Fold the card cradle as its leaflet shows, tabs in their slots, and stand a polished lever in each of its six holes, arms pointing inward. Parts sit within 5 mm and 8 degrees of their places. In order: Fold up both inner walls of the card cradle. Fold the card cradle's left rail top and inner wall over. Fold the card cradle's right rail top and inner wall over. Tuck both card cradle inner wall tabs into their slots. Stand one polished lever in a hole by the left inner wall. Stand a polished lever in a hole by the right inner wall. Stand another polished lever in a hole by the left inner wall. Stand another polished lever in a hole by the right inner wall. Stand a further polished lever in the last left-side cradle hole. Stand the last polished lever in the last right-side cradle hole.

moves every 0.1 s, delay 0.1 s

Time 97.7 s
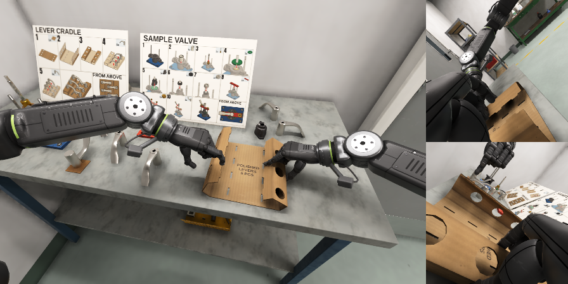C544 R542609333461592509417460539037t520504606i511571608m505538553r492536547l482535543e615565259 L494592323537593493409537518042t512498599i512423600m505464562r492467556l482467550e393555296

Rt499502501i500501500
hold
Rt499501500
Rt500503500i501496500
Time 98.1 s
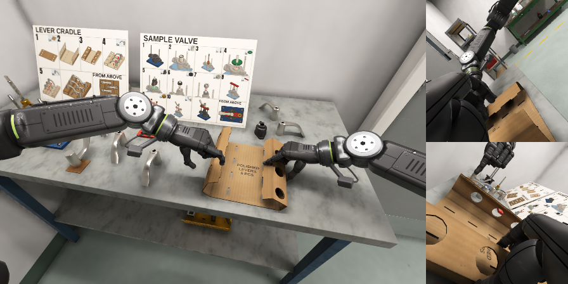C544 R542609333461592509417460539039t520504606i510574607m505538553r492536547l482535543e615565259 L494592323537593493409537518042t512498599i512423600m505464562r492467556l482467550e393555296

Rt500510500i501489500
R501500499t500506500i500494500
R503499498t499500500i500502500
R505499498t500499500i500505499
